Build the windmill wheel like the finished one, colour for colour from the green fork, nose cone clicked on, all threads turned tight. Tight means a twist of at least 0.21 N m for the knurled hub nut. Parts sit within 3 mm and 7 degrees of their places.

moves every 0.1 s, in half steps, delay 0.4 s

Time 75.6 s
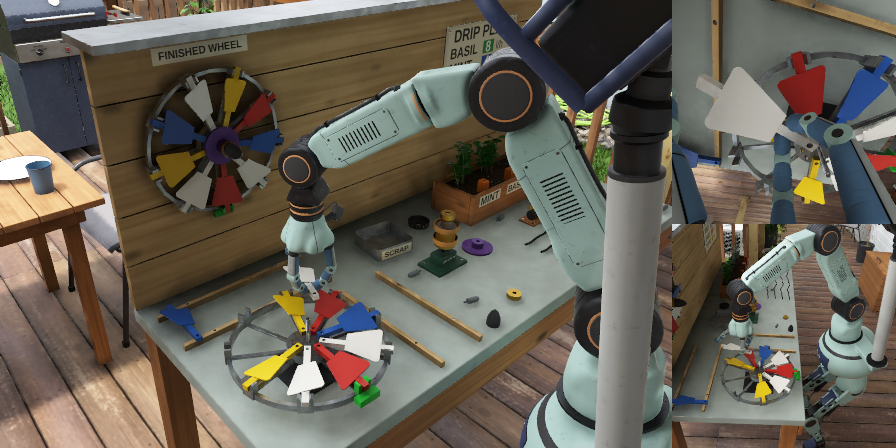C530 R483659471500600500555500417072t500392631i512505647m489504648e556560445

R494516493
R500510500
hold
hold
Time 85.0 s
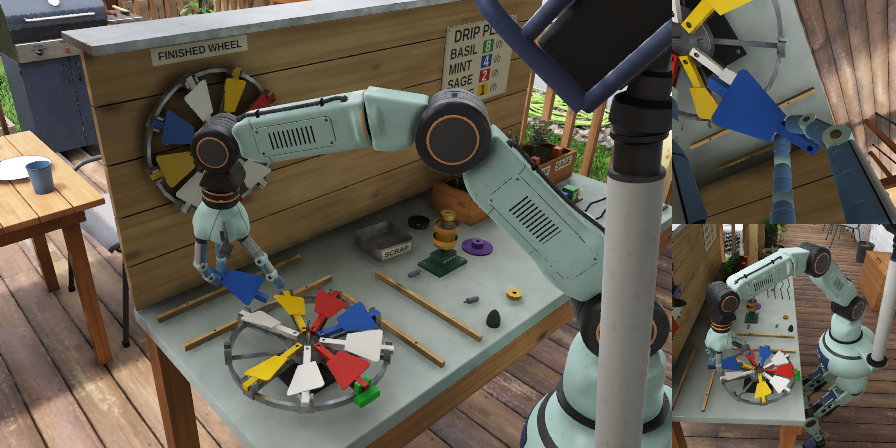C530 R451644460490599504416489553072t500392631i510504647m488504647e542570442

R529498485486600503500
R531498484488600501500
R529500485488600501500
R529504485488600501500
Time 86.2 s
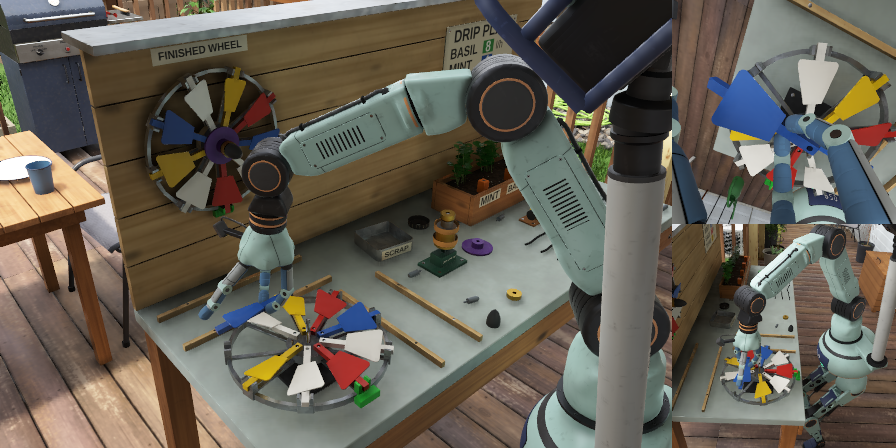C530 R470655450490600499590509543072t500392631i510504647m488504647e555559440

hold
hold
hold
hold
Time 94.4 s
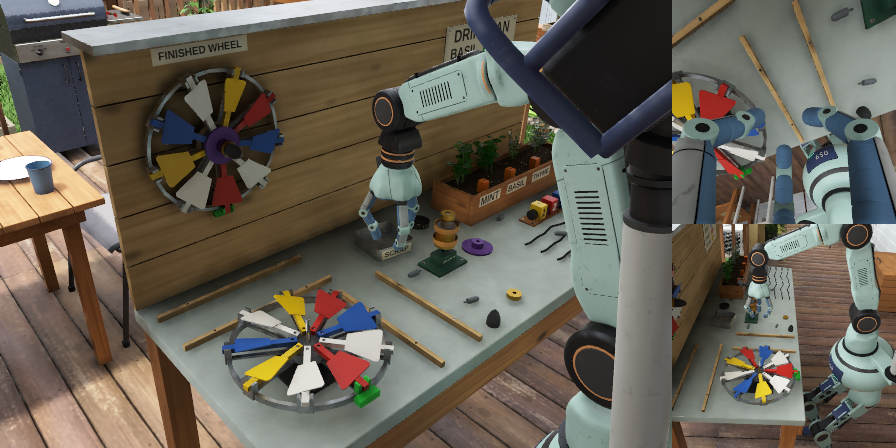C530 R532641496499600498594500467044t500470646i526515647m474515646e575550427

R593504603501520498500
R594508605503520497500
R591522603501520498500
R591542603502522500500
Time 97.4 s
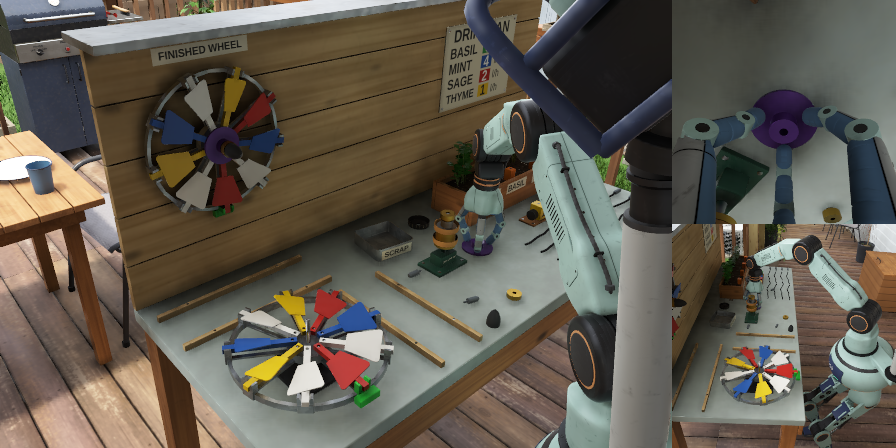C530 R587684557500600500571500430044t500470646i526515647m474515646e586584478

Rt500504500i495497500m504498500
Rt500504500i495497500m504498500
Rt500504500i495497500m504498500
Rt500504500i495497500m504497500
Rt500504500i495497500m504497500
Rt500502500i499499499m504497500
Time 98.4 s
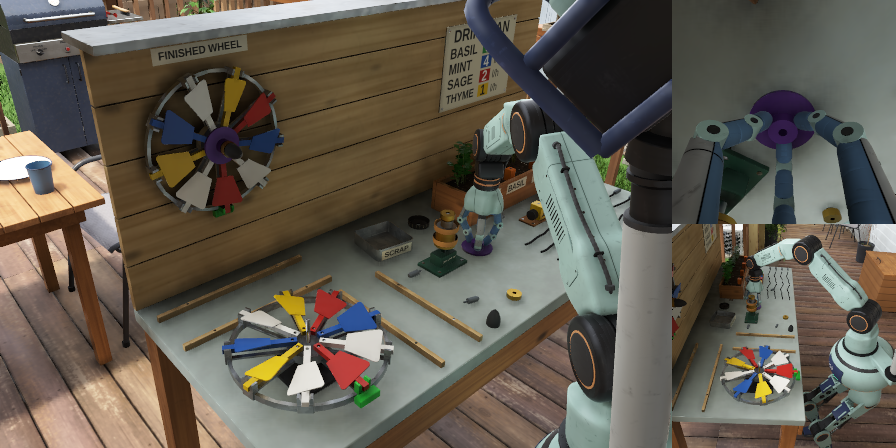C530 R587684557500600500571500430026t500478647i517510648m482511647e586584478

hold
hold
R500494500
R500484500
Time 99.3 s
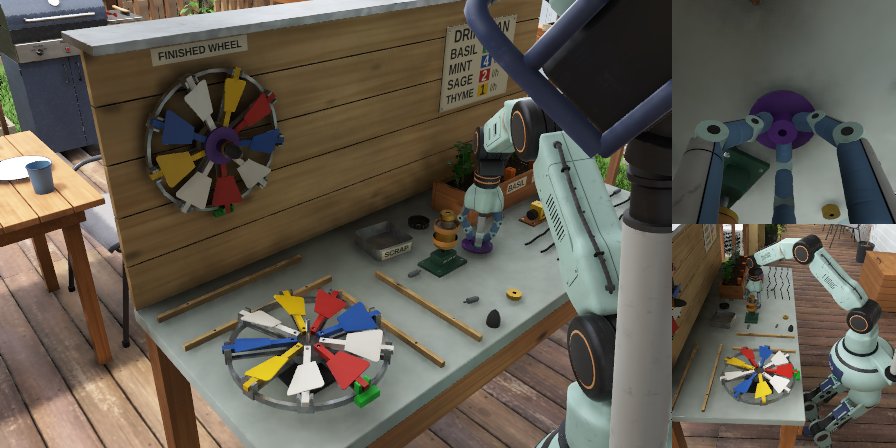C530 R587680557500600501571500430023t500479646i516509646m483510646e587582477

R474396471498490500500t500520489i475485483m524486484
R450406446500482500500t500520490
R428424425500476500500
R414450410498470500500
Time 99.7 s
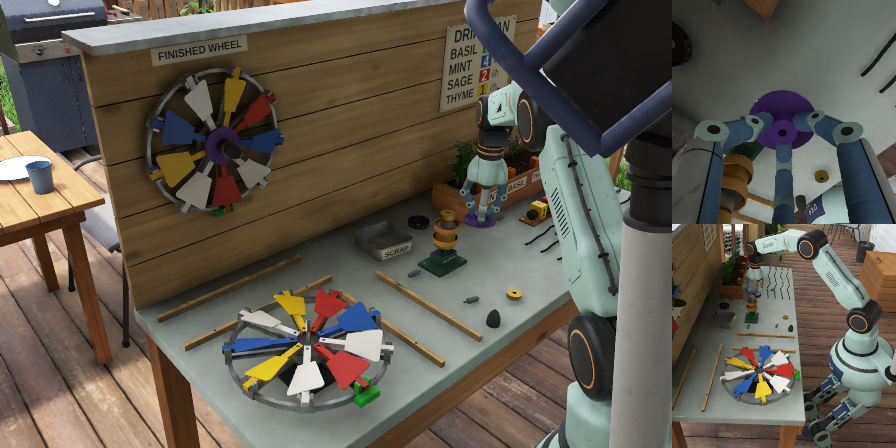C530 R586656555500600500573500432023t500479646i516509646m483510646e587575471

R411476407498468500500
R408492403498468500500
R410498403498468500500
R408500403500468500500
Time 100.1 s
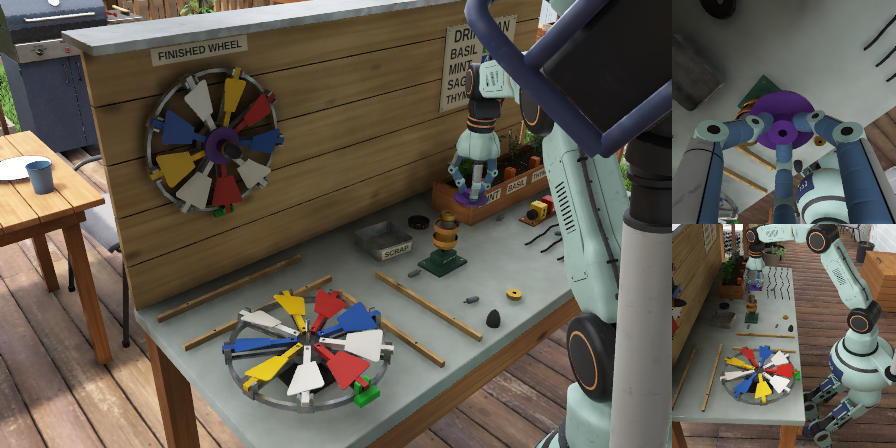C530 R572643541500600501583501444023t500480645i516509646m483510646e581562456

R408500403500468500500
R408500403498468500500
R411500405498470500500
R409500405498470500500
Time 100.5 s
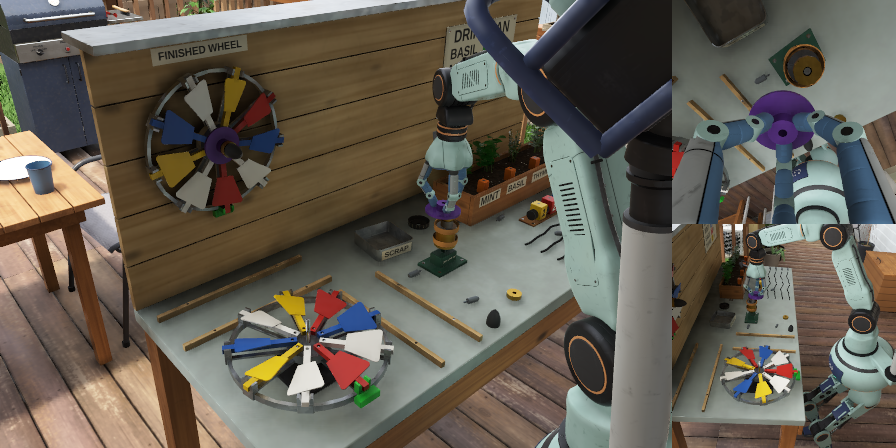C530 R552642520500600501594500466023t500480645i516509646m483510646e576554440

R409500405499468502500
R408500403499468502500
R408500403498468500500
R409500405498468500500
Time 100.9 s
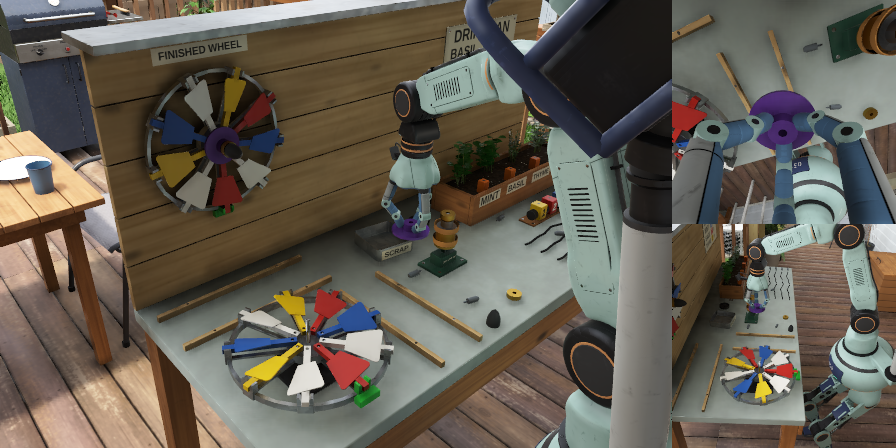C530 R532642499501600501599499488023t500480645i516509646m483510646e574550428

R409502405499468502500
R406512404499468502500
R409524407498470500500
R418540417498472500500
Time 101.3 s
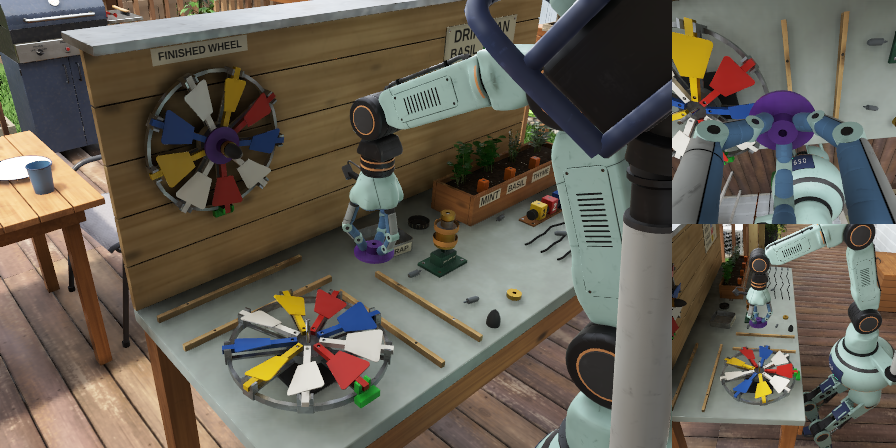C530 R513642478501600501599499513023t500480645i516509646m483510646e572549422

R431552430499478502500
R456544453499486502500
R478526477498492500500
R492512494
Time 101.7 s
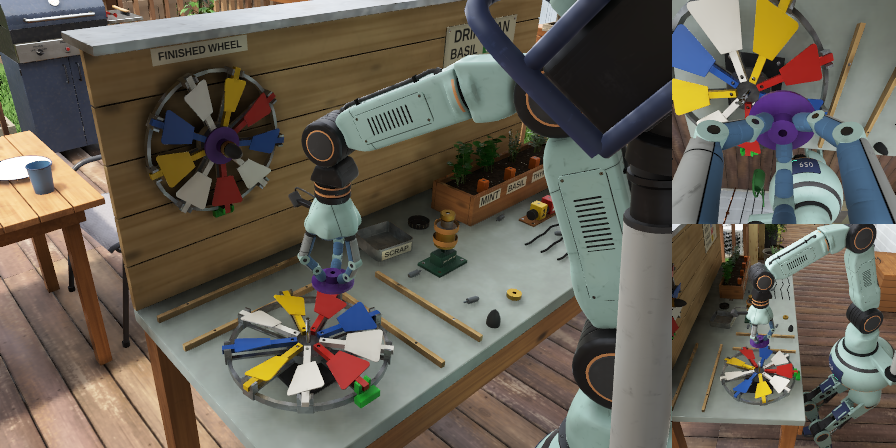C530 R494647458501600501594499535023t500480645i516509646m483510646e565551421

hold
hold
hold
hold
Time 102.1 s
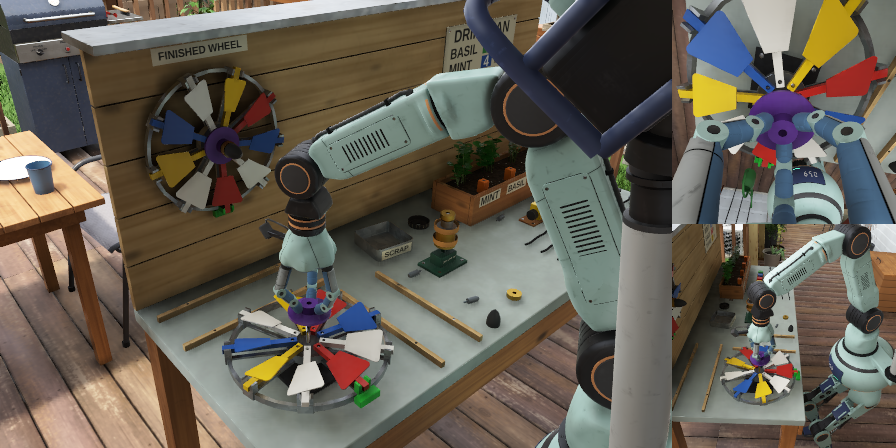C530 R487653451500600500591500542023t500480645i516509646m483510646e560553421

hold
R498500500
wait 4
R500502500502500501500
R498504500
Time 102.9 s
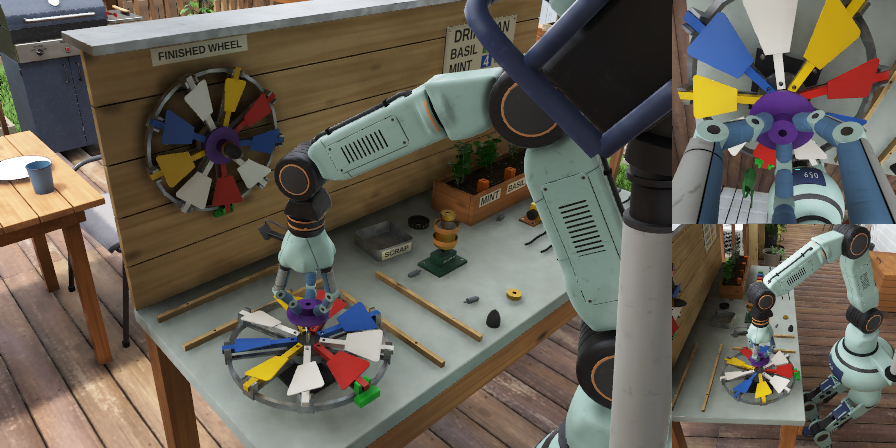C530 R487653452500600500591500542023t500480645i516509646m483510646e560553421

R500508500i474486484
R500510500
R500512500
R500512500
R500510500
R500510500
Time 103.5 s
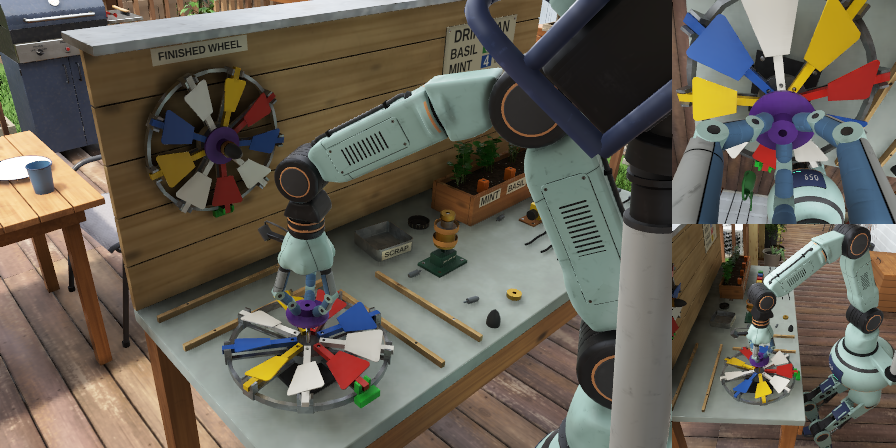C530 R487655452499600501591500542023t500480645i516509646m483510646e559554421

R500510500
R500510500
R500510500
R500512500
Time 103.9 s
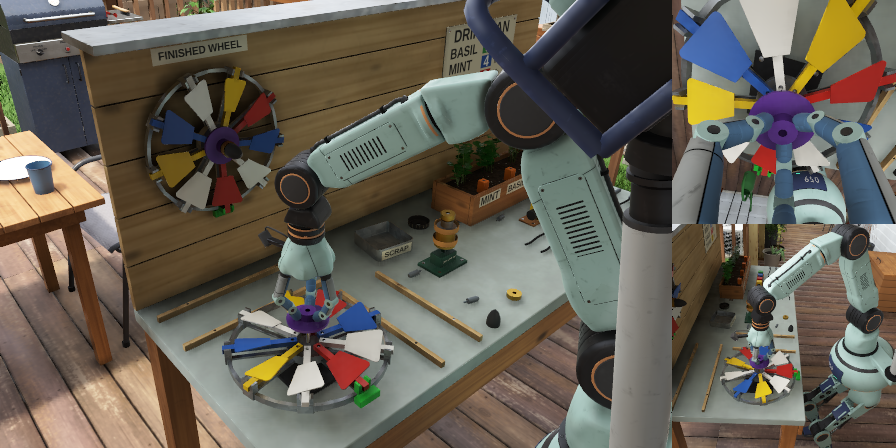C530 R487657452499600501591500542023t500480645i516509646m483510646e558554422

R500512500
R500512500
R500510500
R500510500
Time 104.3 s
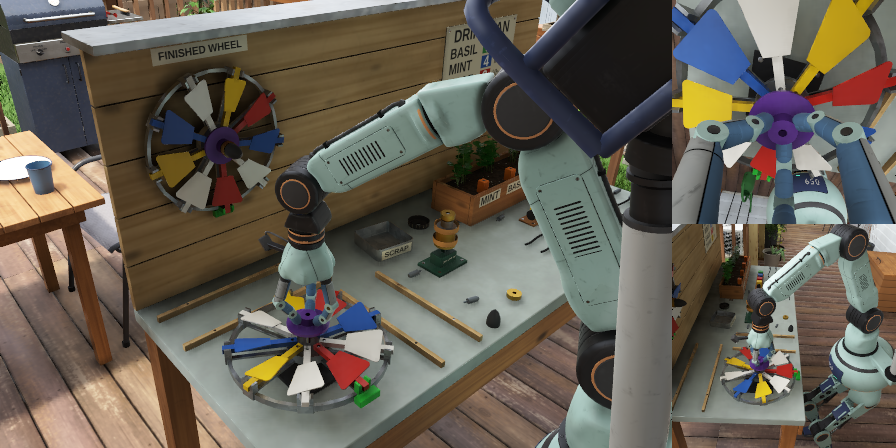C530 R487659452499600501591500542023t500480645i516509646m483510646e557555422

R500510500
R500512500
R500512500
R500510500
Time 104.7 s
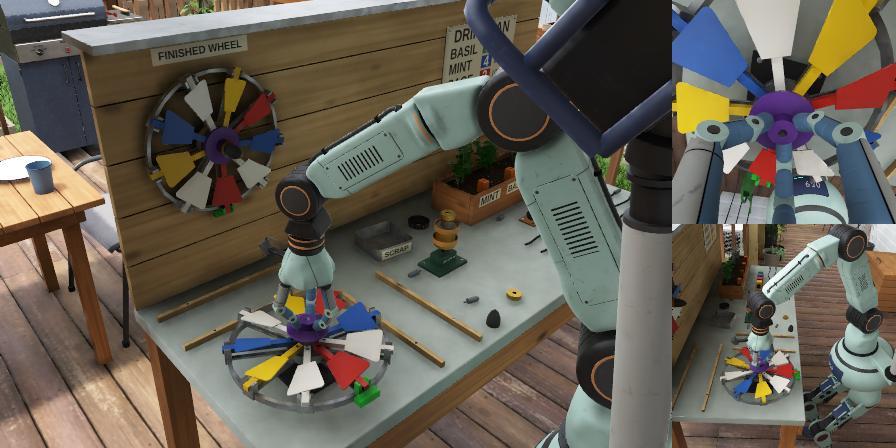C530 R487662452499600501591500542023t500480645i516509646m483510646e556555422

R500510500
R500510500
R500510500
R500508500
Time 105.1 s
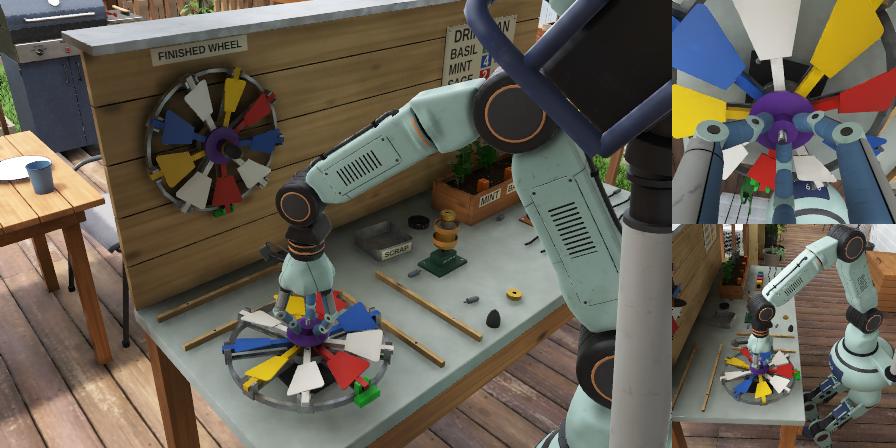C530 R487665452499600501591500542023t500480645i516509646m483510646e555556423

R500504500
hold
R500502500i475485483
hold
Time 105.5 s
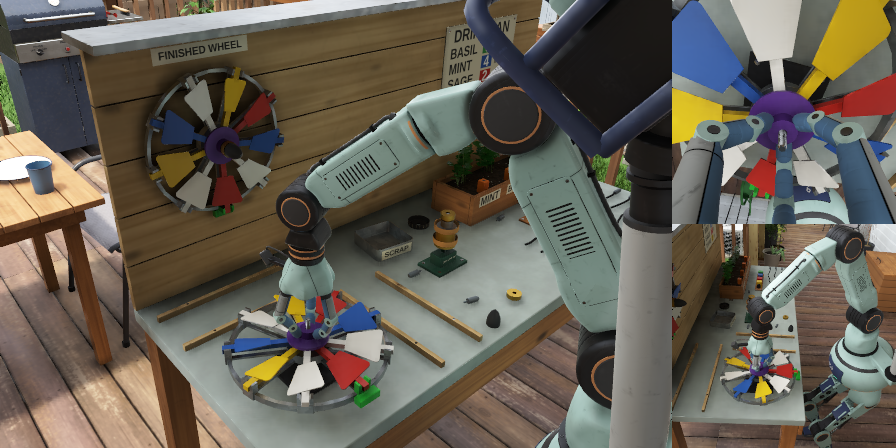C530 R487667452499600501591500542023t500480645i516509646m483510646e554557423

hold
Rt500514493i482489489m518490490
Rt500504499i494497498m506497498
Rt500499500i501501500m499501500
Rt500497500i503502500m497502500
Rt500495500i505503500m496503500
Rt500490500i511506500m491505500
Rt500493501i512507500
Ri511506500m492504501
R500498500i507504500m494503501
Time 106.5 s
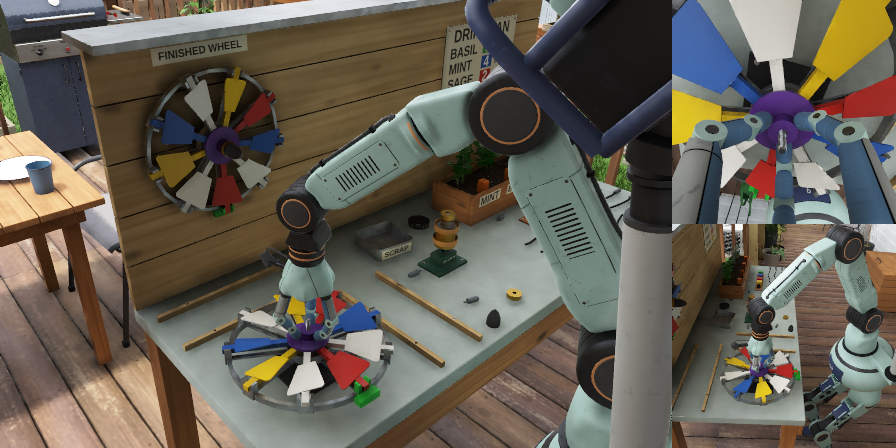C530 R487667452499600501591500542029t500476646i518511646m480512646e554557423

R500492500i500499500
R500480500t500504499i494496499m505497499
R500458500t500511496i485491495m516491495
R505442503500496500500t500499500i498499500m502499500
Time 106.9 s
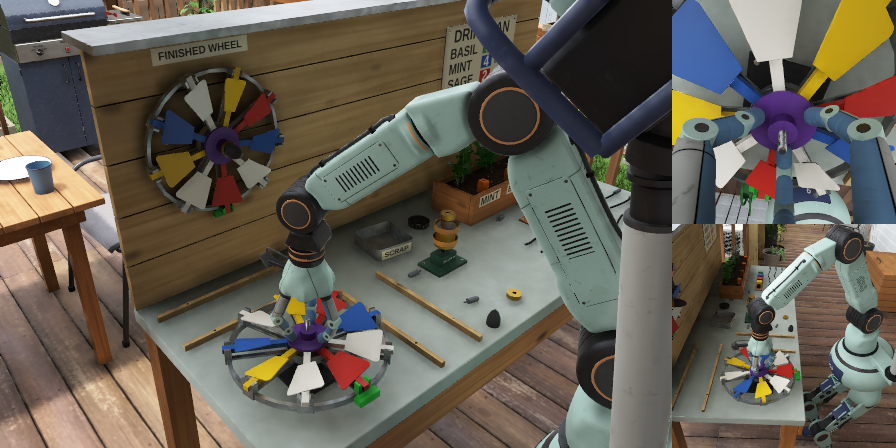C530 R487667452499600501591500542048t500469646i530517646m473516646e554557423

R521444509500482500500
R542458521500464500500
R573476536500440500500
R598492548500420498500
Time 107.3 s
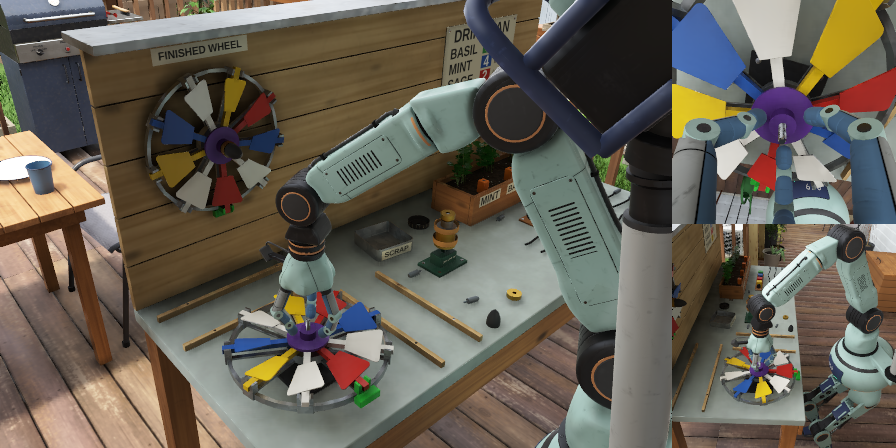C530 R487661452499600501591500542033t500476645i522512644m479512644e558554422

R613498557501406498500
R615500558501400498500
R619500557501398498500
R620502559500398498500
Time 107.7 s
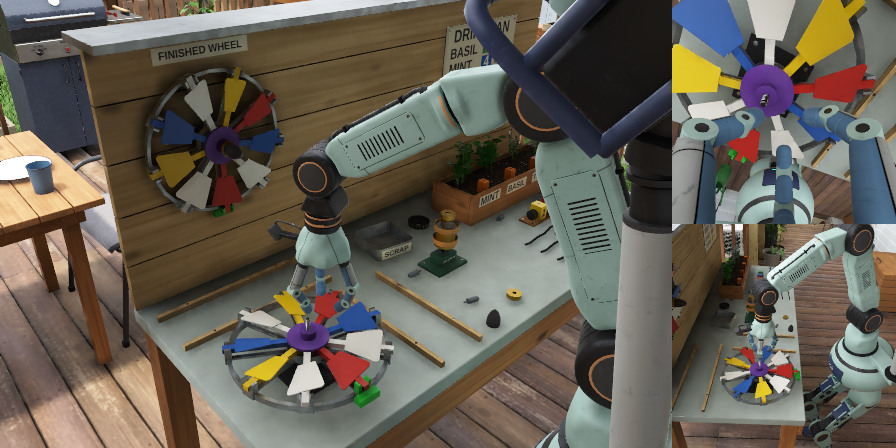C530 R499653458498600501571500570045t500469646i527515646m474515646e569549420

R618502560499400496500
R620500559501400496500
R617500558501400498500
R617500558501400498500
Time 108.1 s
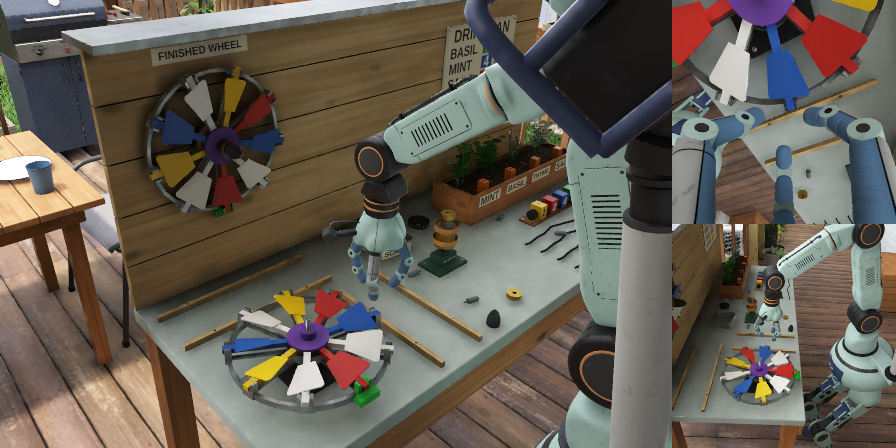C530 R527653471498600500496499600046t500469646i527515646m473515646e579546416

R620504559501400498500
R618510560501400498500
R618530560501400498500
R618552560501400498500
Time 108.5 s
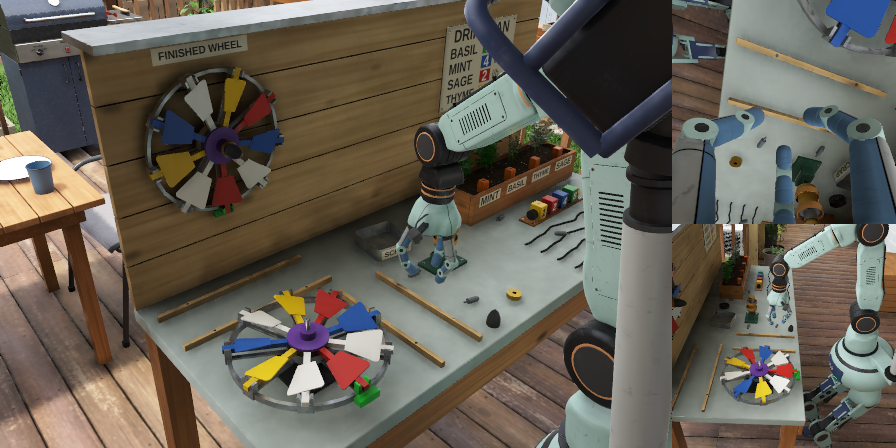C530 R553653484499600500429499570046t500469646i527515646m473515646e583545415

R611574557501404498500
R602588553501412498500
R577586539501436498500
R547572523501462498500
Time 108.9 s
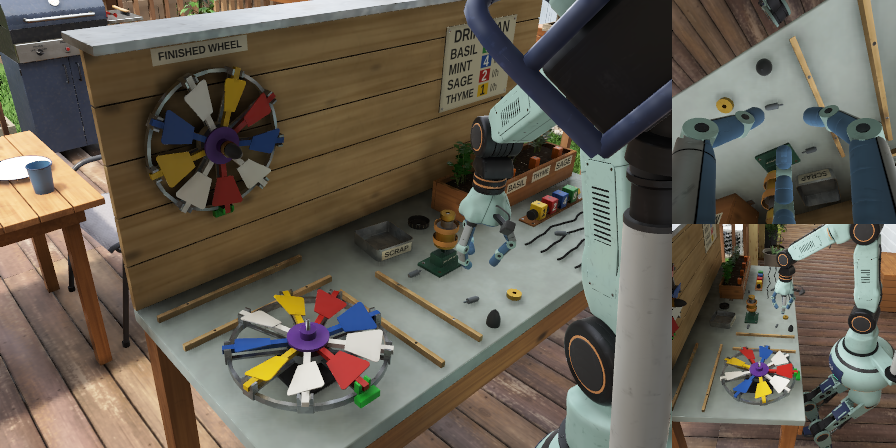C530 R575657495498600500401498513046t500469646i527515646m473515646e583547425

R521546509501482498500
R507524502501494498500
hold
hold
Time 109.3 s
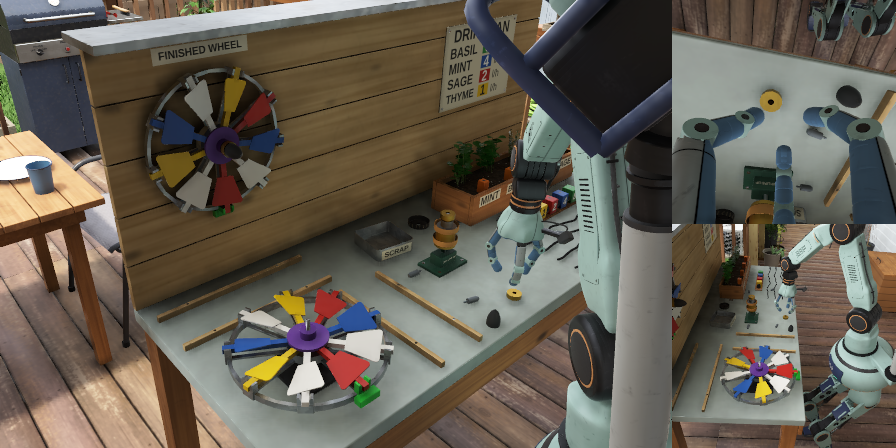C530 R595676505499600500410499456046t500469646i527515646m473515646e587553443

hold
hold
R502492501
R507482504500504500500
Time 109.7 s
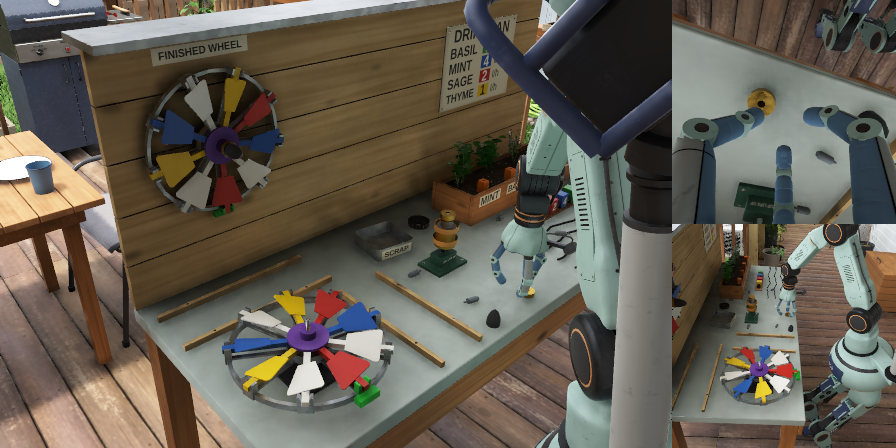C530 R596679505500600500411500454046t500469646i527515646m473515646e587554445

R527472510500512500500
R549472515500522500500
R556496519500526500500
R552522518500524500500
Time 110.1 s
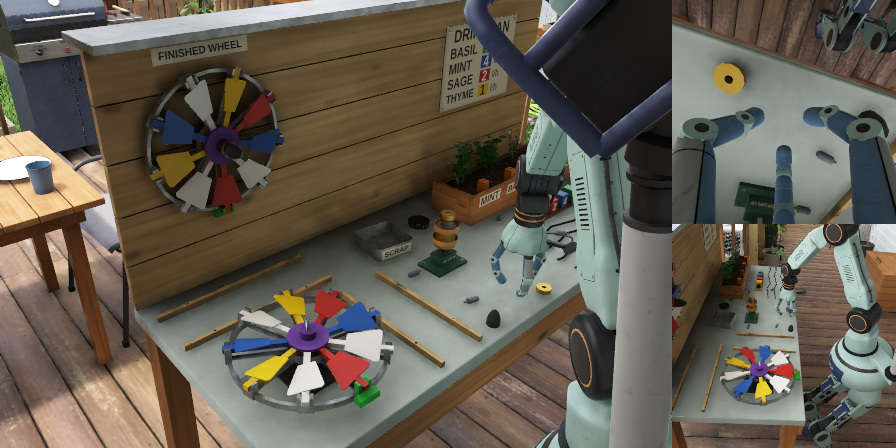C530 R597678505500600500411500454046t500469646i527515646m473515646e587554444

R534528514500514500500
R514520505500506498500
R502510500
hold
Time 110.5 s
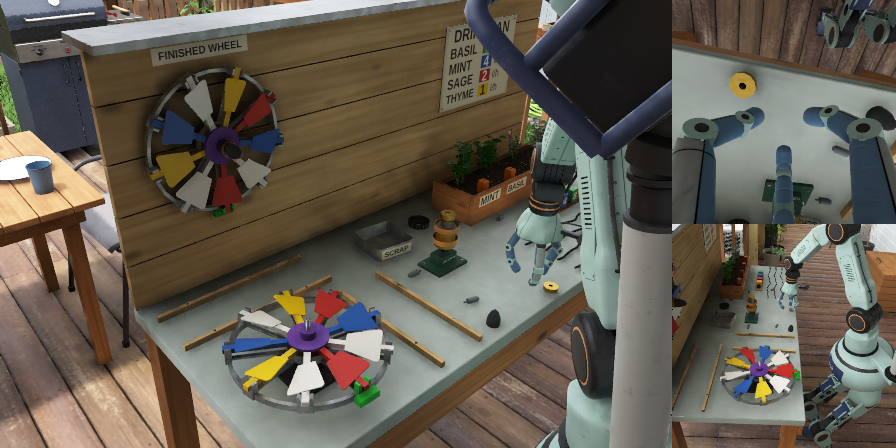C530 R607675508500600500405500469046t500469646i527515646m473515646e591555447

hold
hold
R500492500
R505484503
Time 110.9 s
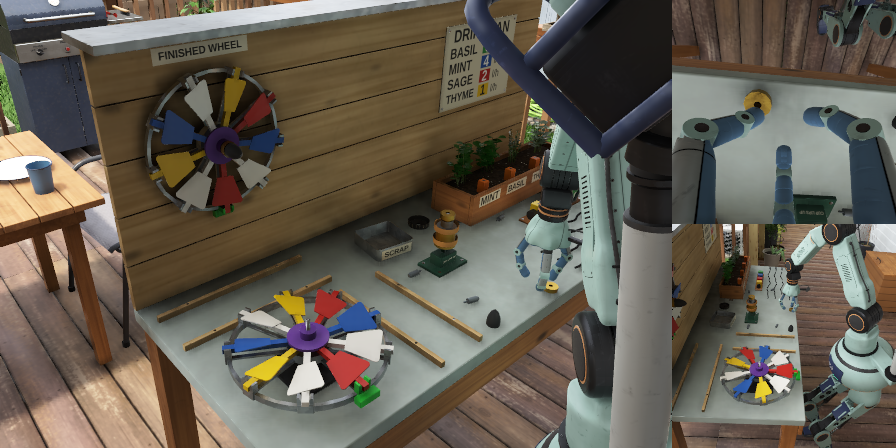C530 R610679509500600500404500473046t500469646i527515646m473515646e592556449

R522476507
R538476511
R538498513
R529522509
R514526505
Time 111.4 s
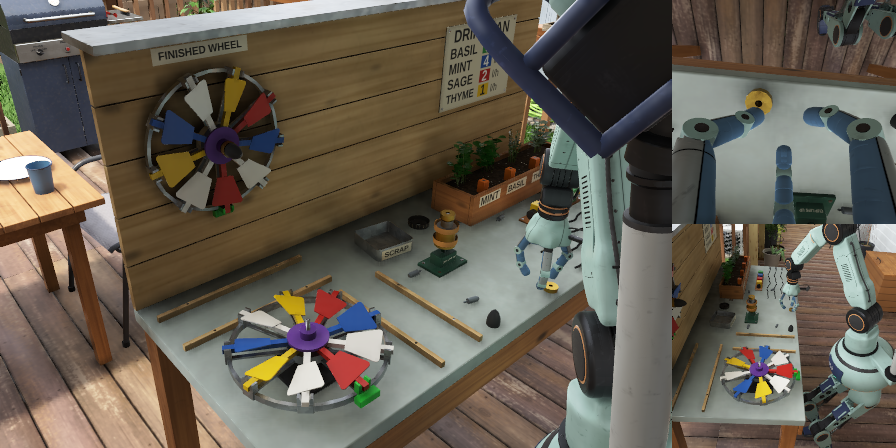C530 R611677510500600500404500473046t500469646i527515646m473515646e592555448

R504518501
R500510500
hold
hold
